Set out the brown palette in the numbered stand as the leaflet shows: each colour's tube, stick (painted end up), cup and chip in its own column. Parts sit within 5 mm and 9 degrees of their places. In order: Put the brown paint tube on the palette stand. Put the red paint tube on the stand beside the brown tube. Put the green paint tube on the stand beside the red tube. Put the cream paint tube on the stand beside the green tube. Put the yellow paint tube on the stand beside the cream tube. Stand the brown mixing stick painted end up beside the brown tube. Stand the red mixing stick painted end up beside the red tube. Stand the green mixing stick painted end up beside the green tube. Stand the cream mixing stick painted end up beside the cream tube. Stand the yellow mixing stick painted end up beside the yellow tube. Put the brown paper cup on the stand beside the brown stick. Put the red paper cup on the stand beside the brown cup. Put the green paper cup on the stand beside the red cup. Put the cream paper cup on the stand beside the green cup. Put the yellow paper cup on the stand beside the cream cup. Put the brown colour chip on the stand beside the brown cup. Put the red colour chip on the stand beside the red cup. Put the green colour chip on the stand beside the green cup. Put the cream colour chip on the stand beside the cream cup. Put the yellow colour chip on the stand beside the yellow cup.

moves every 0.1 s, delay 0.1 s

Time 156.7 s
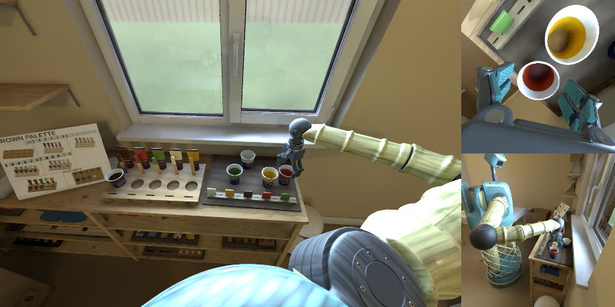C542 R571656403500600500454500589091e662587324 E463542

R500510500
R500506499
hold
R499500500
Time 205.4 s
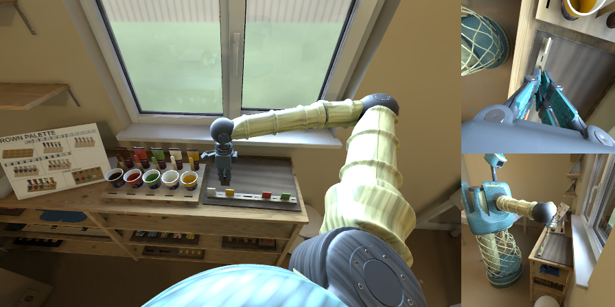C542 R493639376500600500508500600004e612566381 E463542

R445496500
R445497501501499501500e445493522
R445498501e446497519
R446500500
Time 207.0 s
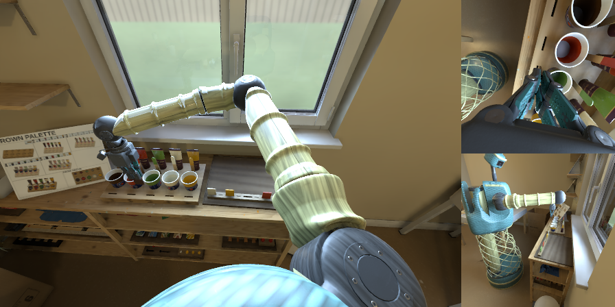C542 R398639376501600500505500600004e515560397 E463542

R446507502
R447510501
R449514502501499501500
R454519502
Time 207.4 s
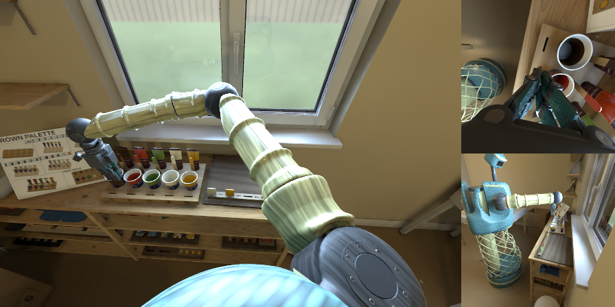C542 R375642377501600499505500600004e493563390 E463542

R468523502
R483524502
R495520503
R500515502
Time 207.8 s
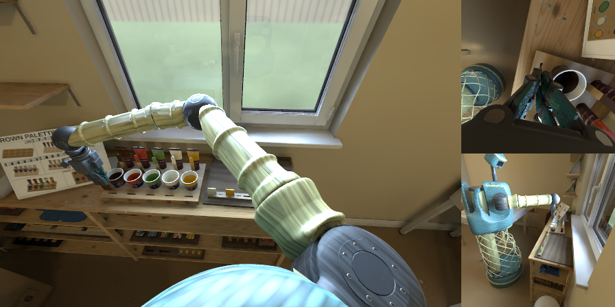C542 R360651377500600500504500600004e478570383 E463542

R501508502
R501505501
hold
hold
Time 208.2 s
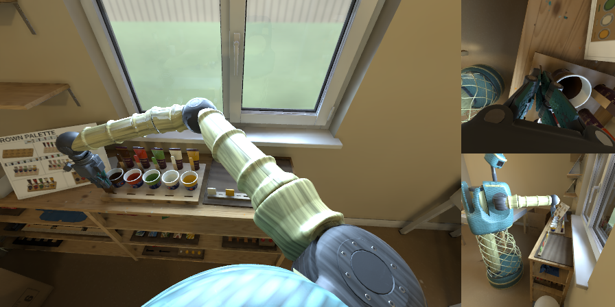C542 R359655377500600500504500600005e478572383 E463542

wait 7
R500500500
hold
hold
R500500500
R501501501499500498500
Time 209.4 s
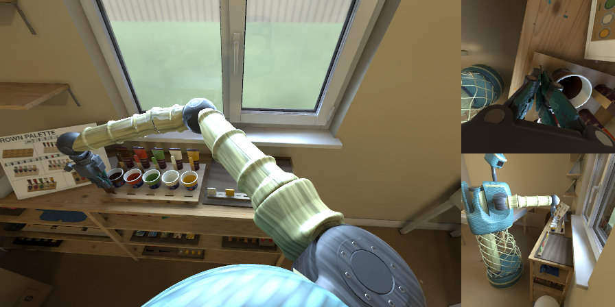C542 R360656377500600500504500600005e478572383 E463542

R502503502499500497500
R501505501
R500505500
R500505500
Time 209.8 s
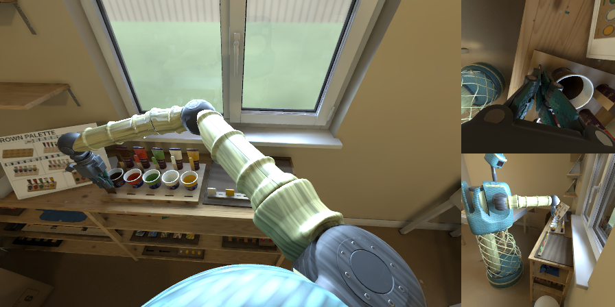C542 R360657378502600499504500600005e477573382 E463542

R500505500
R500506500
R500505499
R500505499
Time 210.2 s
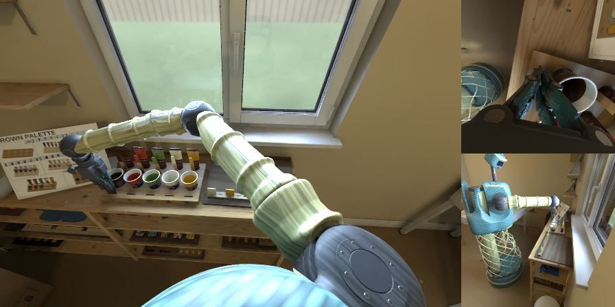C542 R360660378502600499504501600005e476575382 E463542

R500505500
R500505500
R500505500
R500505500
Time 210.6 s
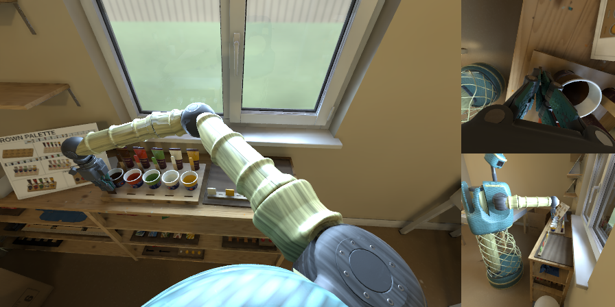C542 R360662378502600499504500600005e476576382 E463542

R500505499
R500506499
R500500500
hold
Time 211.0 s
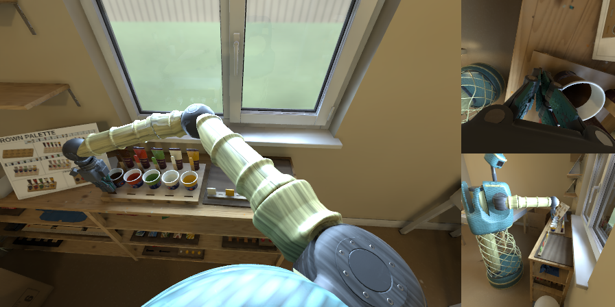C542 R360663378502600500504500600005e476577382 E463542

R500500500
hold
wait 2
R500500500500500500510
R500500500500500500507
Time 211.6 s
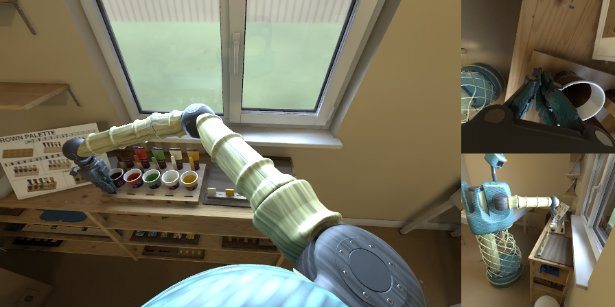C542 R360663378502600499504500600005e476577382 E463542

hold
hold
hold
R500494500
R500485500
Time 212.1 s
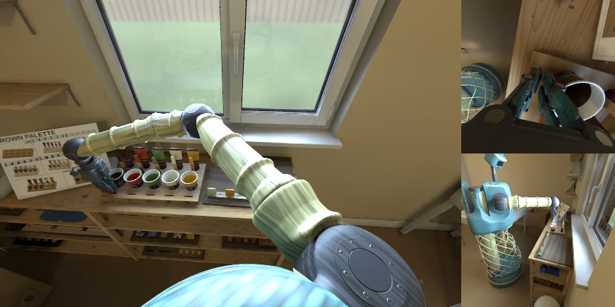C542 R360663378502600499504500600013e476577382 E463542

R506473499
R515463499
R528461499
R541468499
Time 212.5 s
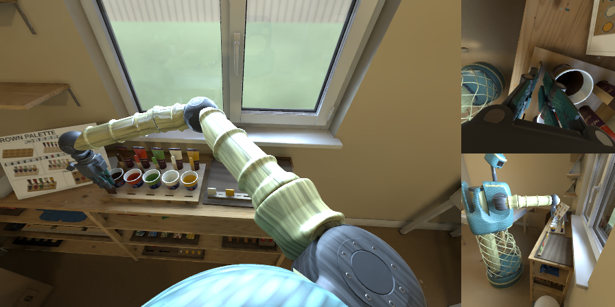C542 R363653378502600500504500600013e480570384 E463542

R550478499
R554484499499500499509
R555489499499501499500
R556493498e552494515
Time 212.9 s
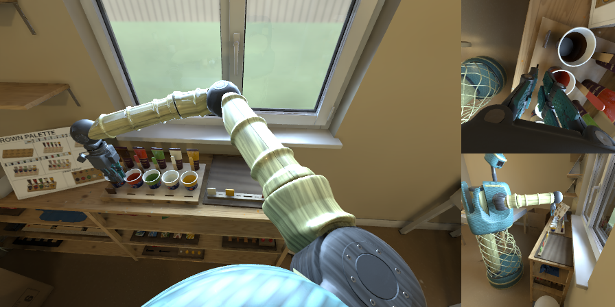C542 R383642377501600500504500600016e500561393 E463542

R556496498e553497513
R557499498e554498511
R557500498500501499500
R556501498
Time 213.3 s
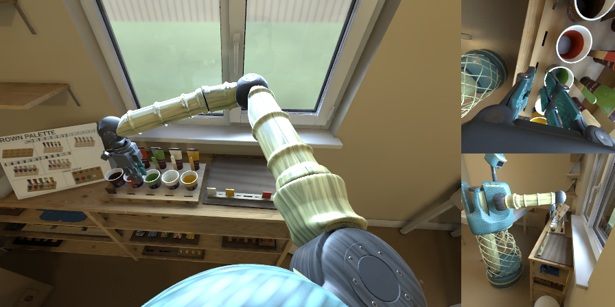C542 R404640377501600500505500600022e523558398 E463542

R556502498
R557503498499500500500
R557504498e557505499
R557504498e555505496
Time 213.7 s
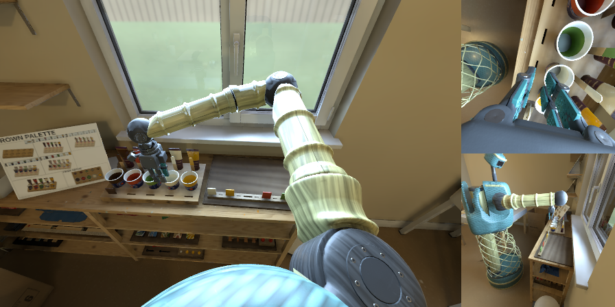C542 R431641376501600500506500600022e547558400 E463542

R556504498e556506494
R556503498500501499500e558507491
R556503498
R557503498
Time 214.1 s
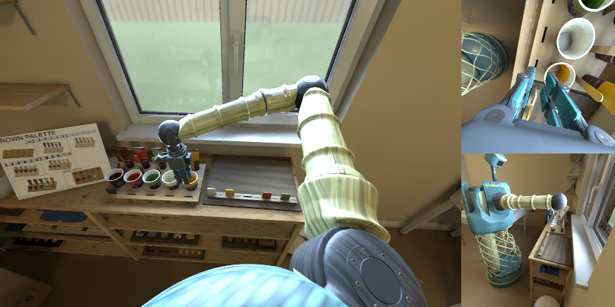C542 R455642376500600500506500600022e571560397 E463542

R556503498
R557504497
R556503498500501500500
R556503498
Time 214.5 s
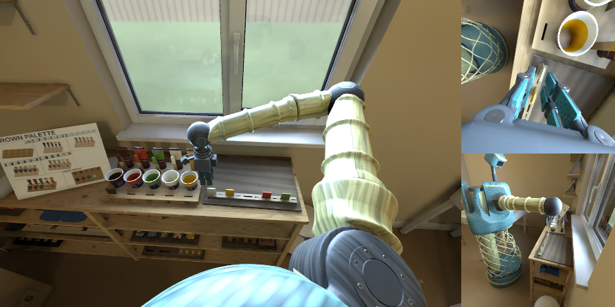C542 R480643375501600500507499600022e597563389 E463542

R556505498
R556505498
R556505498
R556506498500501499500
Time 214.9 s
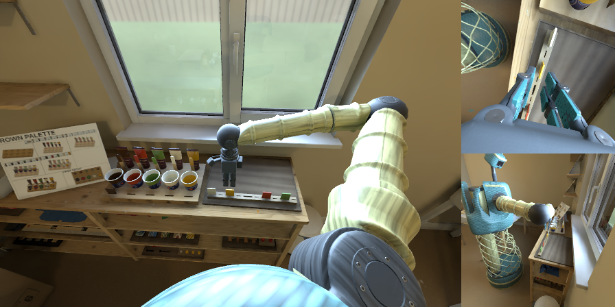C542 R504645375500600501508499600022e623569374 E463542

R556508498
R555510497
R551512498
R546514498e535514451
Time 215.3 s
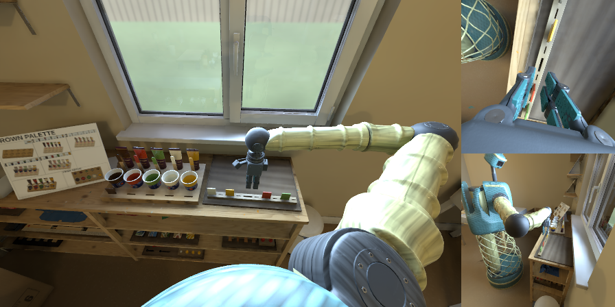C542 R528648374500600501509499600022e646578352 E463542

R533515499
R519514499
R507511500
R502508500
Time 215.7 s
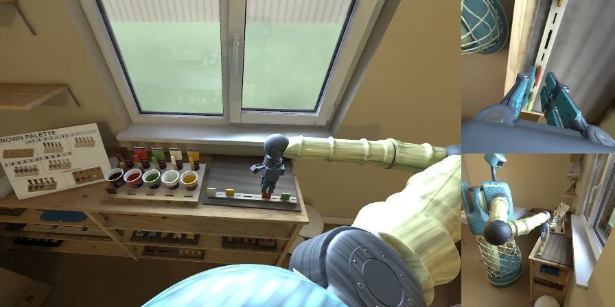C542 R542654374500600501509499600022e656583336 E463542

R500504500500500500500
hold
hold
hold
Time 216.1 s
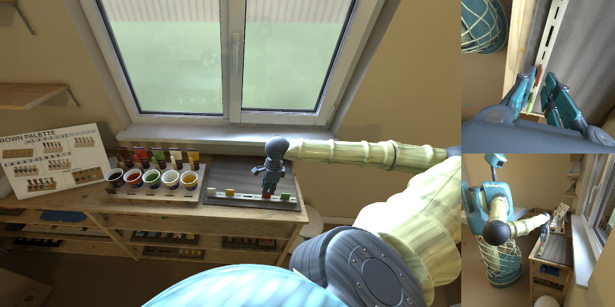C542 R543657374500600501509499600022e657583336 E463542

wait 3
R499499499
hold
R499500499
hold
hold
R499500500500500500494
R500505500
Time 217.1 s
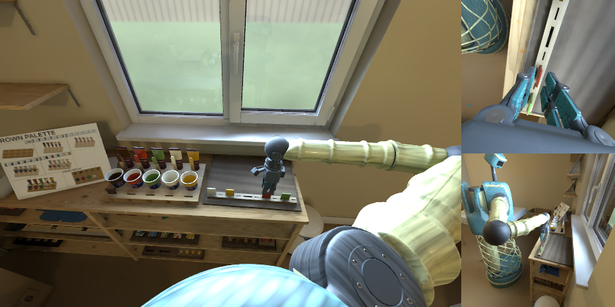C542 R543657373500600501509499600022e657583336 E463542

R501511501499499500500
R501515501
R501516501
R500512500
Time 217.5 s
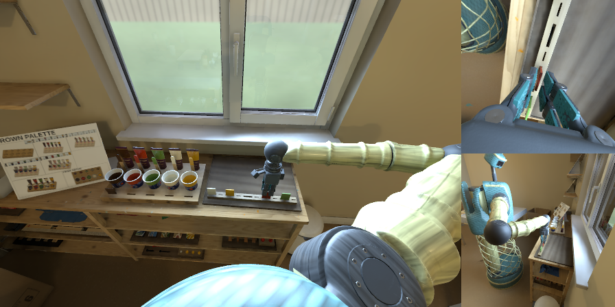C542 R543661374500600500508500600016e656583337 E463542

R500506499
R500503499
hold
hold
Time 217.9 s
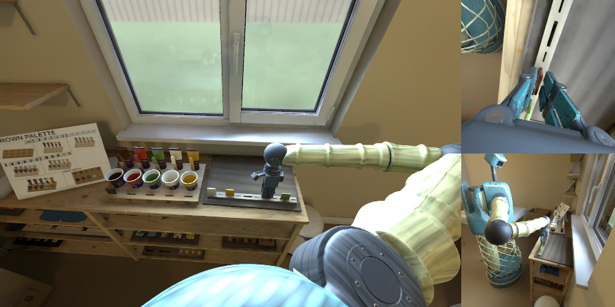C542 R543665374500600500508500600016e656583338 E463542

R499499500500500500484
hold
hold
R500500499
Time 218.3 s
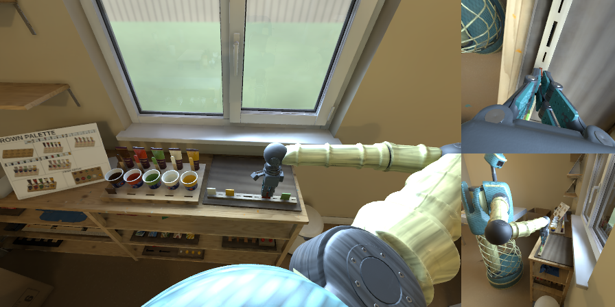C542 R543665374500600500508500600004e656583338 E463542

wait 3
R499492500
R499483500
R498475499
R493471500
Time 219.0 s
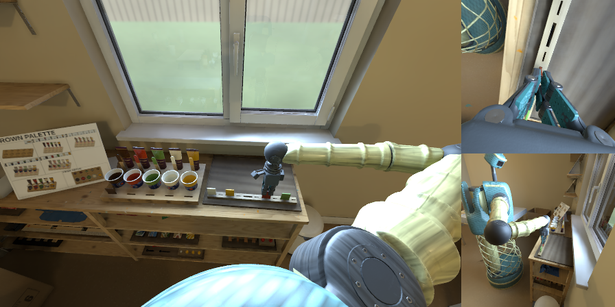C542 R543661374500600500508500600004e656583337 E463542

R479469500
R464468501
R454473501
R450480501
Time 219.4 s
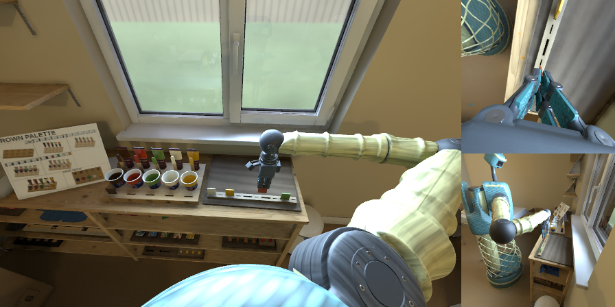C542 R535648374500600500508500600004e651581344 E463542

R448485501
R446488501
R445491501
R445493501e447484542
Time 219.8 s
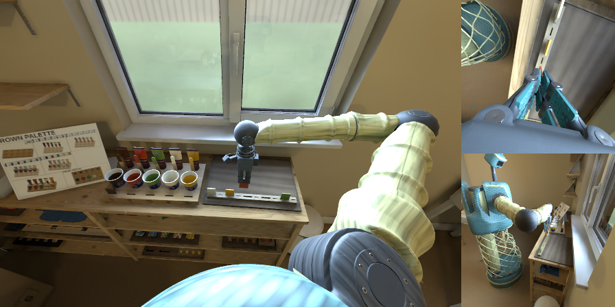C542 R513641374501600500508500600004e632571367 E463542

R446494501500499501500
R446496501
R445496501
R445497501
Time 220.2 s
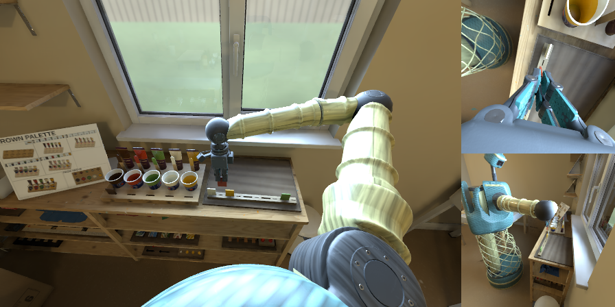C542 R489639375501600499507501600004e608565384 E463542

R445497501
R446498501
R446498501501499501500e445494516
R445498501e444495513
